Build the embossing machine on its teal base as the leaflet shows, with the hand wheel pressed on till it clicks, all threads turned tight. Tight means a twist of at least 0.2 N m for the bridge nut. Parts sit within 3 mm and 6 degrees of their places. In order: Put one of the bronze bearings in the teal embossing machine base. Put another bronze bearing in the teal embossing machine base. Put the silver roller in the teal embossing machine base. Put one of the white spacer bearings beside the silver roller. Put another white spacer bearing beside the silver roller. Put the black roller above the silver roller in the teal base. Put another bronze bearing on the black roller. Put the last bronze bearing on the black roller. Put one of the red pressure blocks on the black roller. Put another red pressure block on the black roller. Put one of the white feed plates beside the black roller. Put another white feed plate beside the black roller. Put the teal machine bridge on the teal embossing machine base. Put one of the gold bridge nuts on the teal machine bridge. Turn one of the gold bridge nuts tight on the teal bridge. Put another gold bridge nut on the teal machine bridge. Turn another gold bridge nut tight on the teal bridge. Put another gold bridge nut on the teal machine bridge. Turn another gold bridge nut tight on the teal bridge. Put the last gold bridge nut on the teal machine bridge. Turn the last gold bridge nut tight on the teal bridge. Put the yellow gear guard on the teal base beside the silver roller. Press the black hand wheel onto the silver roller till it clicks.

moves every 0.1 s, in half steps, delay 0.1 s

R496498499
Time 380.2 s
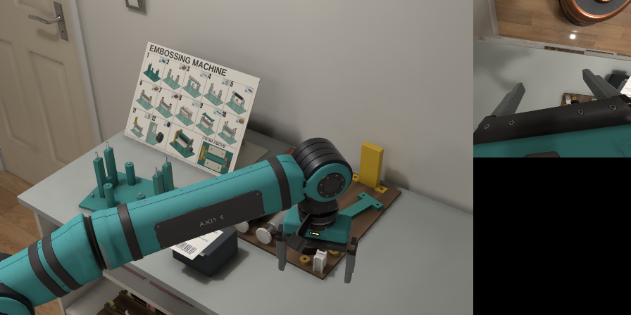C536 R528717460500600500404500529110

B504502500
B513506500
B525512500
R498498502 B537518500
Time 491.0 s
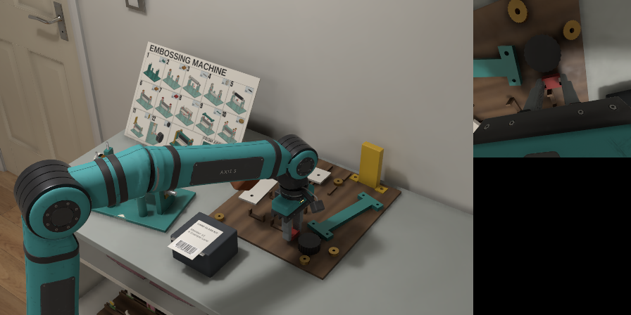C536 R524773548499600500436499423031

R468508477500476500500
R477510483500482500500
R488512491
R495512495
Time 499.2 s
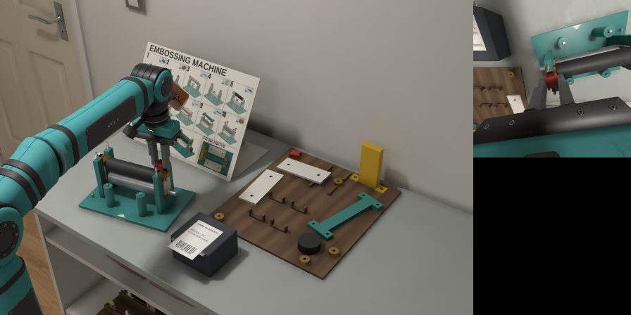C536 R444742582500600500409500542021

R498500500
R498500500500498500500
hold
hold
R500500498
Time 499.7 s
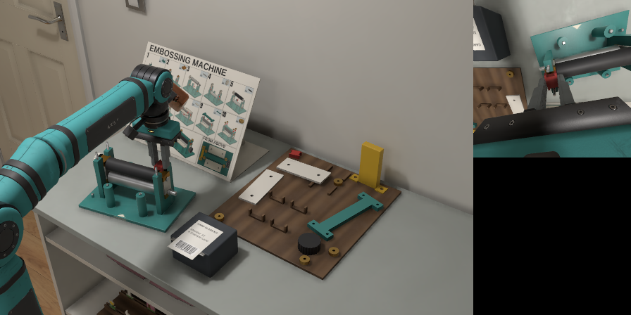C536 R444743583500600500409500542021

R500504498
R498506498
R498508498
hold
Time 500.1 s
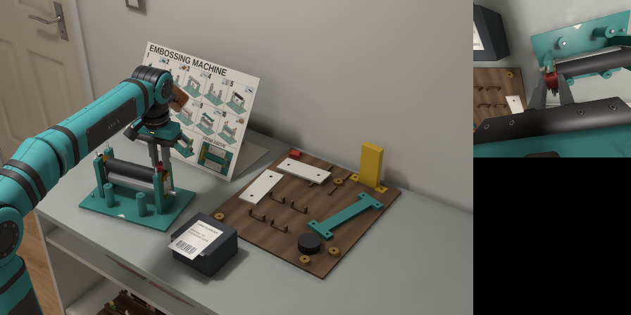C536 R444744583500600500409500542021

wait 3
R500498498
R500500498
hold
R500502498
hold
hold
R500500498
R498498498
hold
R498500498
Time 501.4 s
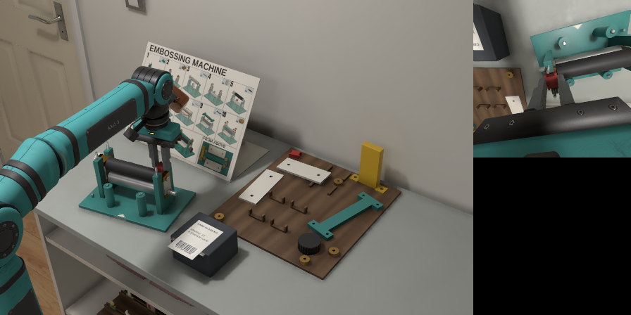C536 R444744582500600500409500542021

hold
R500500498
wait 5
R501498496
hold
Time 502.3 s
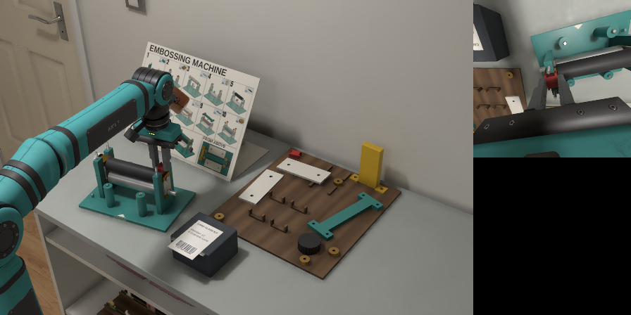C536 R444745582500600500409500542021

hold
hold
R498504498
R498510498
R498512500
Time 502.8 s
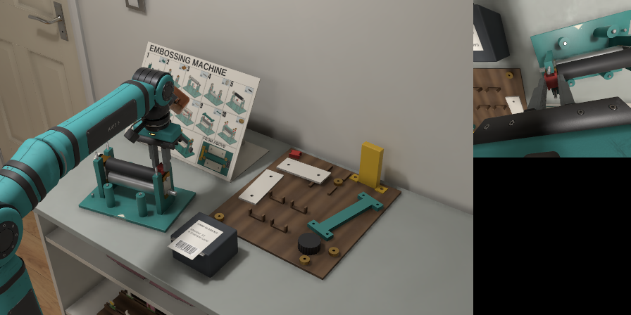C536 R444745582500600500409500542021

R498510500
R498508500
hold
hold
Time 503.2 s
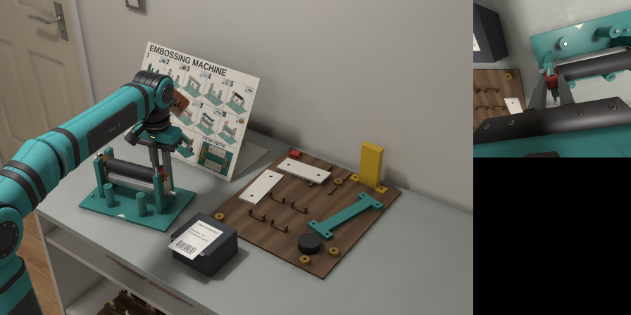C536 R444747582500600500409500542021

hold
hold
R498498498500500500516
hold
hold
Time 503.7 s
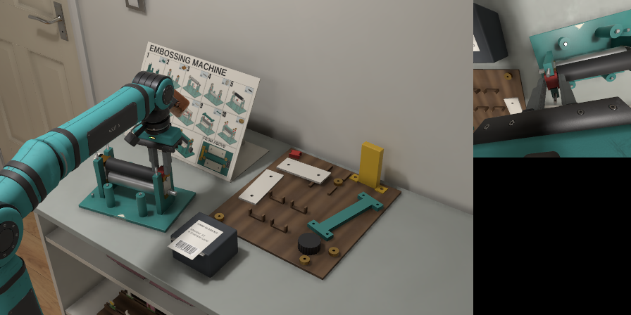C536 R444747582500600500409500542037

hold
R500492498
R500480498
R509460504505500497500
R523436515514500493500
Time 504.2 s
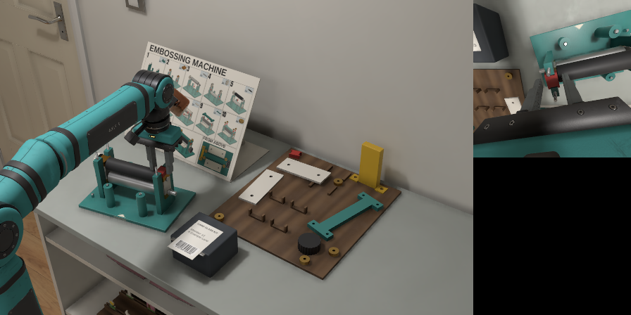C536 R444745582500600500409500542037

R548422531523500491500
R577422550527500488500
R601434563532500487500
R617450573532500485500
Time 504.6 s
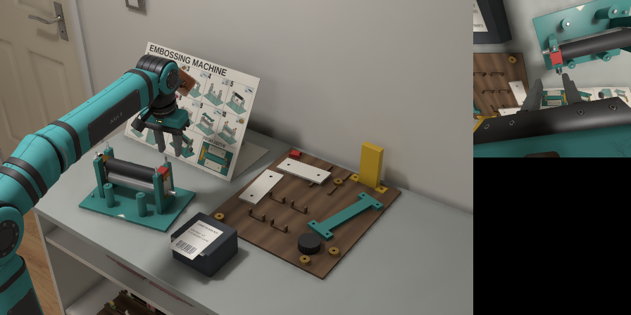C536 R455733589506599514409499542037

R624464577534500483500
R628476578534500483500
R630488578534500483500
R630496578534500483500
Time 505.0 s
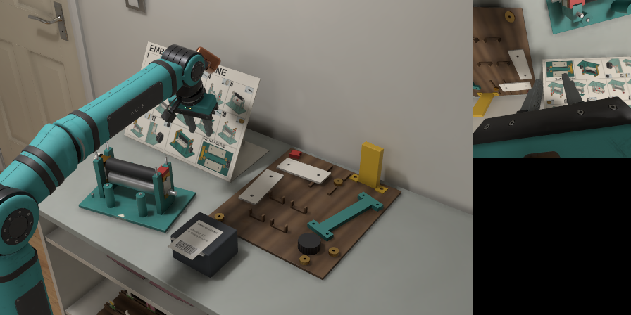C536 R475728602514594532409499542037

R630506578534500483500
R628512578534500483500
R626522577534500483500
R624530577534500483500
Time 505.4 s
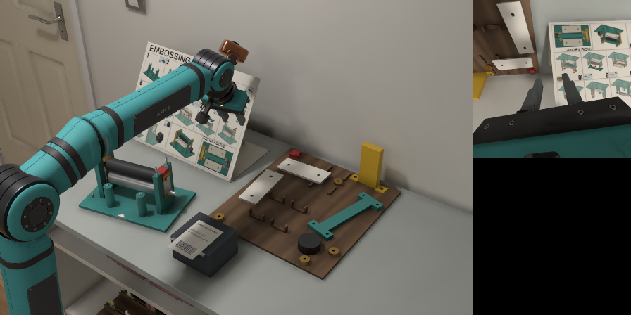C536 R496730615521585549409499541037

R623540574533500483500
R619550572532500485500
R612564566525500487500
R603578560
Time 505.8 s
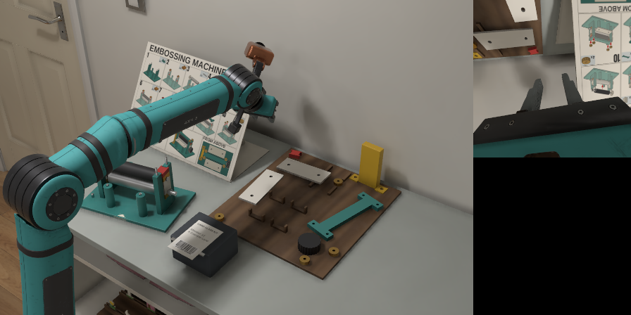C536 R513736626527574561409499541037

R593592553
R580606546
R562614536
R544614524
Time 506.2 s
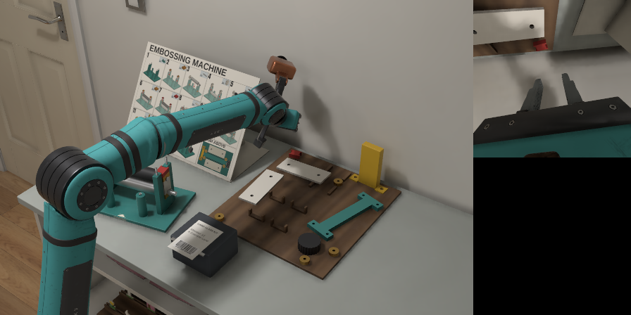C536 R529752635529571564409500541037

R526598514
R513572505
R504546501
hold
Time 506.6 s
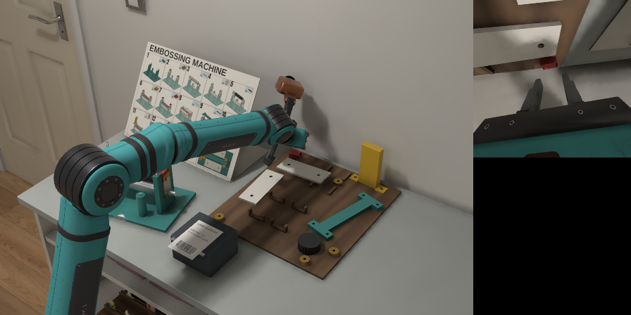C536 R534768637529571565409500541037

hold
hold
hold
R498504500
R498512500
